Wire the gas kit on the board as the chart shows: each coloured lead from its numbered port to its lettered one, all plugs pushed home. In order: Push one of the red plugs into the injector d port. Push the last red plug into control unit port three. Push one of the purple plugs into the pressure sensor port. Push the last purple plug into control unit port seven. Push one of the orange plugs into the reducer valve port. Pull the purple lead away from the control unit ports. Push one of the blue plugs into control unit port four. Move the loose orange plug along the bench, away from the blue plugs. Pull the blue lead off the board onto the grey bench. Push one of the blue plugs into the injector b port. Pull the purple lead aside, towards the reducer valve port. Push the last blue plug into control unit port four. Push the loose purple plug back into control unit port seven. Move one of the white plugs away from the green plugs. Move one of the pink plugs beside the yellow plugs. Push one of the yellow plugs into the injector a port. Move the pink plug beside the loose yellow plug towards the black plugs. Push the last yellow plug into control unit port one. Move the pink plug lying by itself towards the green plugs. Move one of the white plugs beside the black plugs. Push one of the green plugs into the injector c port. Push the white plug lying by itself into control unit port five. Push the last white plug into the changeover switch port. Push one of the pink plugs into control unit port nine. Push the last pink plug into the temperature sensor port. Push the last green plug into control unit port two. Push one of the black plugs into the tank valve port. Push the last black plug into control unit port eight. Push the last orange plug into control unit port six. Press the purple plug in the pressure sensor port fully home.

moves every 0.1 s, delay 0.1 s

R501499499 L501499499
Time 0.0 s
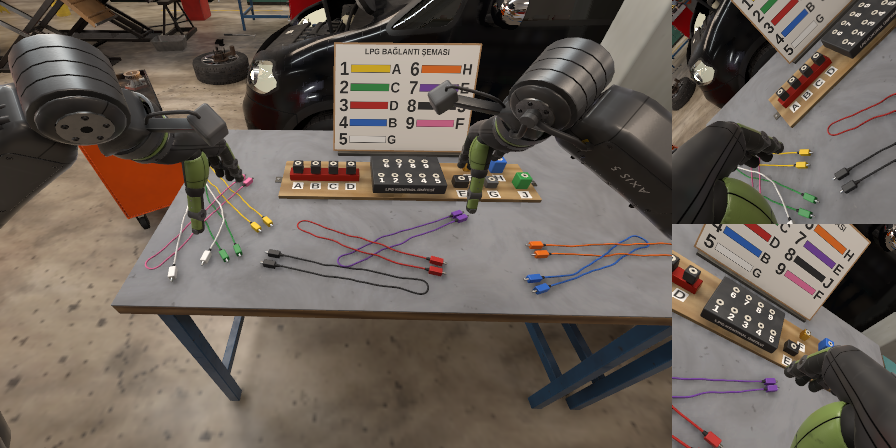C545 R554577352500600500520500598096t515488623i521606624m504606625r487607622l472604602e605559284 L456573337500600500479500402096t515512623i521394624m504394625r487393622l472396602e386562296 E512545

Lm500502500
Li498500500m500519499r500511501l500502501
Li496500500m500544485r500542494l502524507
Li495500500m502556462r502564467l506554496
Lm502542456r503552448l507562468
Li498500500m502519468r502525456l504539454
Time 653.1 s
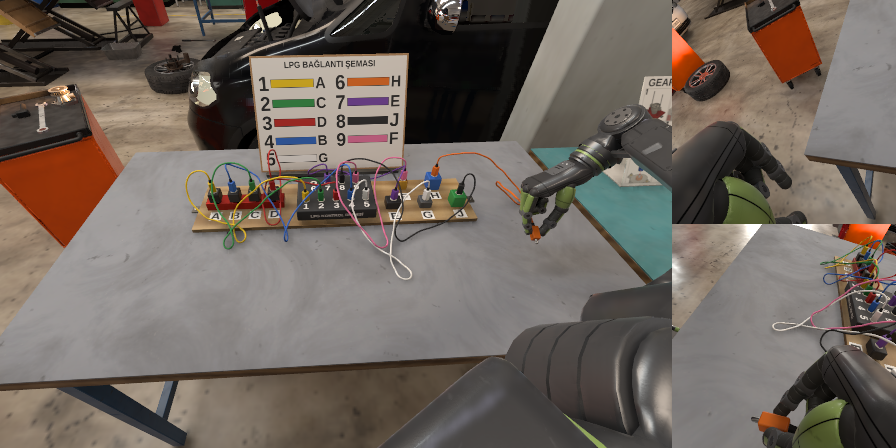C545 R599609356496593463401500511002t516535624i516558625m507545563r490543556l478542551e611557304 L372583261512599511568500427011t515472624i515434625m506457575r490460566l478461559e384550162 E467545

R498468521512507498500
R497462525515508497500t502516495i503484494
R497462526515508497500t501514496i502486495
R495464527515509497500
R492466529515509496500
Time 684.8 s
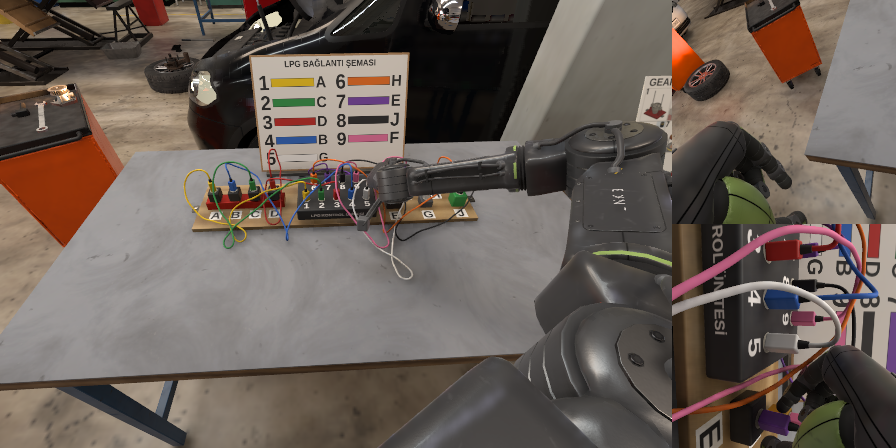C545 R537623401557572541441500581012t515528625i515566625m507543575r490540566l479539560e585553331 L372583261512599511568500427011t515472624i515434625m506457575r490460566l478461559e384550162 E467545

hold
Ri500496500
Rt500505500i501495500
Rt500505500
Rt500503500i501495500
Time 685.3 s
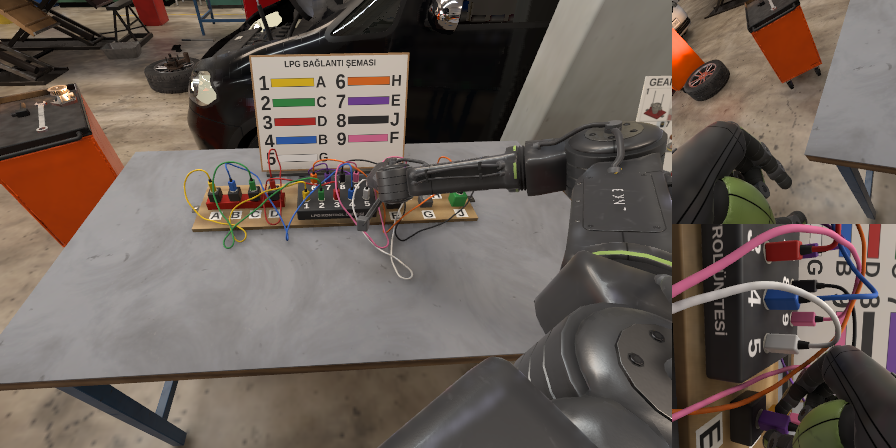C545 R537623401557572541441500581004t515534625i515561625m507543575r490540566l479539560e585553331 L372583261512599511568500427011t515472624i515434625m506457575r490460566l478461559e384550162 E467545

Rt501512496i502489496m500500499r500500499l500500499
Rt502524490i504477490m500500497r500500497l500500497
Rt504534484i506468484l501500497
Rt503532485m500500497r500500497
Rm500500497r500500497l501501498
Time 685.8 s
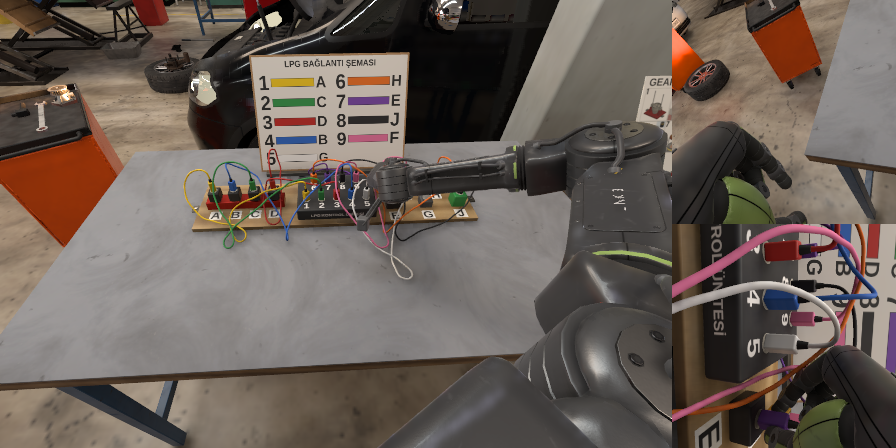C545 R537623402557572541441500581000t515537624i519560626m507543572r490540563l479539557e585553331 L372583261512599511568500427011t515472624i515434625m506457575r490460566l478461559e384550161 E467545

Ri505469485m500500497l501500498
Rm500500497r500500497l500500498
Rm500500497r500500497l500500498
hold
Rm500500497r500501498l500501498
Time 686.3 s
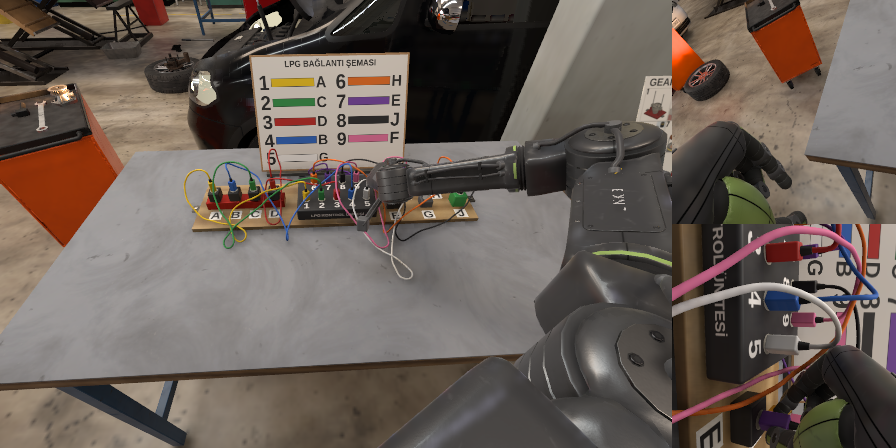C545 R536623401556572541441500581000t514537624i516559626m507544568r490540560l479540554e585554331 L372583261512599511568500427011t515472624i515434625m506457575r490460566l478461559e384550161 E467545

R502498499
Rm500500497r500501498l500501498
hold
hold
R501500498m500501499r499502499l500501499
R502501497
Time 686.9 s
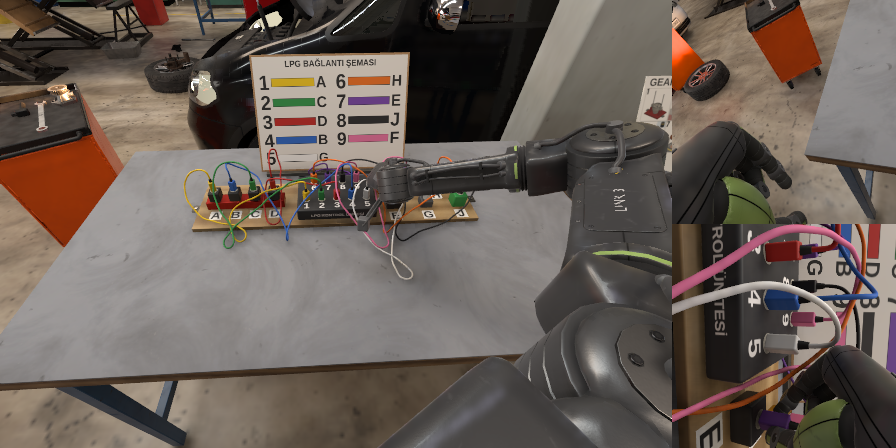C545 R537623401556572541441500581000t514537624i516559626m507544564r491541557l478541551e586553331 L372583261512599511568500427011t515472624i515434625m506457575r490460566l478461559e384550161 E467545

R502502497
R502503497
R502503497
hold
hold
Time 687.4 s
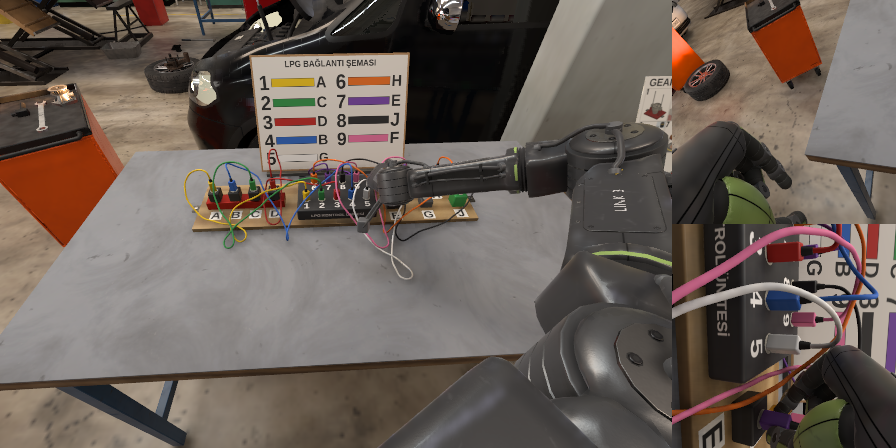C545 R537623401556572541441499581000t514537624i516560626m507545563r490542556l478542551e586554331 L372583261512599511568500427011t515472624i515434625m506457575r490460566l478461559e384550161 E467545

R503505497
R504506497
R504507497
R504509497
hold
hold
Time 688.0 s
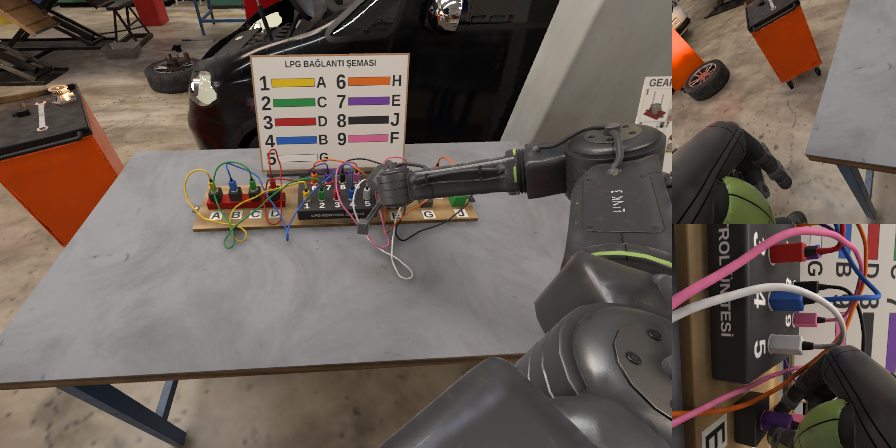C545 R537624401556571542441499581000t513538624i516560626m507545563r490542556l478542551e586554331 L372583261512599511568500427011t515472624i515434625m506457575r490460566l478461559e384550162 E467545

R503503498e499497501
R502499499
R501498499
R501497498
hold
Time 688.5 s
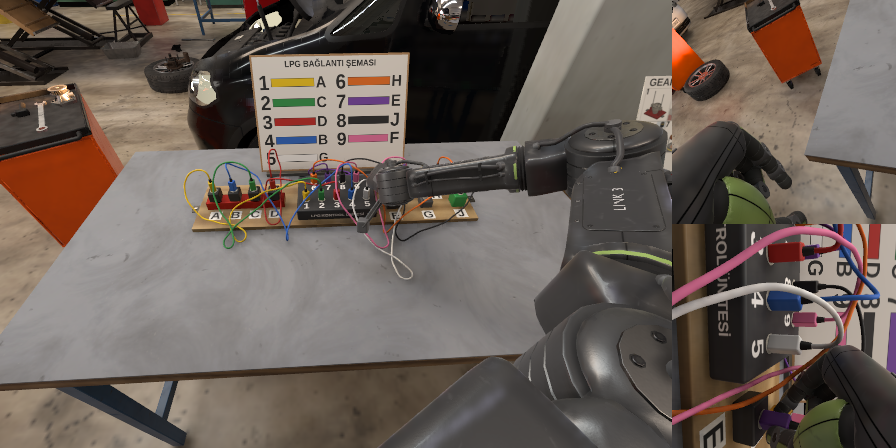C545 R537623401556572541441500581000t514537624i516560626m507545563r490542556l478542551e585553331 L372583261512599511568500427011t515472624i515434625m506457575r490460566l478461559e384550161 E467545

hold
R502498499i506469485r500501500
R502498500t503522491i504477490m500500502r500500502l500499501
Rt501505498i501493497m499500504r500498506l501499503
Rt501492500i500504499m499499510l501497506
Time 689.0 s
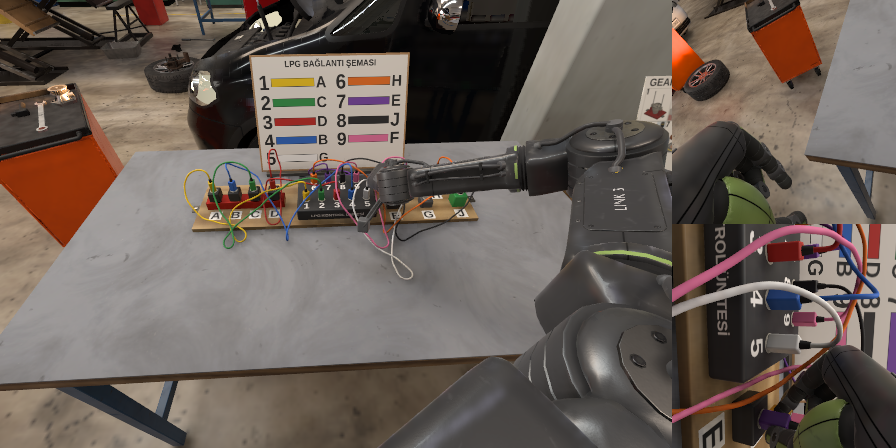C545 R537623401556572541441500581000t515537624i516560626m507545564r490543557l478541551e586553331 L372583261512599511568500427011t515472624i515434625m506457575r490460566l478461559e384550161 E467545

R501498500t500491500i499506500r500498508l501498507
Rt500490500i499506500
Rt499495500m500500502r500499503
Rt500499500i500501500m500500502r500500501l500500501
Ri500499500m500500501
R499500499
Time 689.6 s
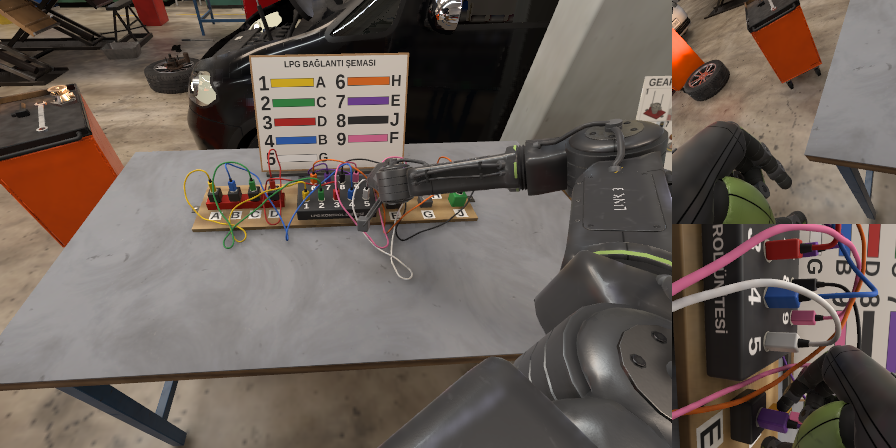C545 R537623401557572541441500581013t515527624i515567625m506543574r490540566l479539559e585553331 L372583261512599511568500427011t515472624i515434625m506457575r490460566l478461559e384550162 E467545

hold
hold
hold
R497495497
R493489494
R488483491
